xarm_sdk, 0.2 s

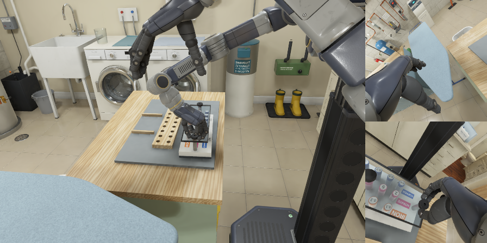R 415 46 110, 0 0 -100, -100 6 0, 23, tips 15 27 124, 24 65 125, 6 65 125, -10 40 66, -22 39 60. L 420 362 471, 0 0 -100, -100 0 0, 96, tips 15 12 123, 21 -106 124, 4 -106 125, -13 -107 122, -28 -104 102. Base. Camera 321 816 627, 15 -85 -50, -99 -15 -5
right.set_servo_cartesian([414.9, 45.7, 110.4, 179.7, -0.1, -93.2])
right.set_gripper_position(204)
right.move_thumb(15.1, 26.7, 124.4)
right.move_index(23.9, 65.0, 125.3)
right.move_middle(6.2, 64.5, 125.3)
right.move_ring(-9.9, 40.1, 65.9)
right.move_little(-21.5, 38.8, 59.5)
left.set_servo_cartesian([419.8, 362.1, 471.2, 179.8, -0.1, -90.0])
left.set_gripper_position(850)
left.move_thumb(15.1, 12.0, 123.1)
left.move_index(21.1, -105.7, 124.2)
left.move_middle(4.0, -106.2, 125.3)
left.move_ring(-12.5, -106.9, 121.5)
left.move_little(-28.1, -104.4, 102.2)
base.move(0.0, 0.0, 0.0)

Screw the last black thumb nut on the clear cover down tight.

right.set_servo_cartesian([415.2, 45.5, 110.4, 179.7, -0.1, -96.2])
right.set_gripper_position(49)
right.move_thumb(16.1, 43.3, 119.9)
right.move_index(22.9, 58.6, 123.4)
right.move_middle(6.0, 56.7, 122.5)
right.move_ring(-9.9, 40.1, 63.0)
right.move_little(-20.6, 38.8, 56.5)
left.set_servo_cartesian([420.0, 362.3, 471.1, 179.9, -0.1, -90.0])
base.move(0.1, 0.1, 0.0)
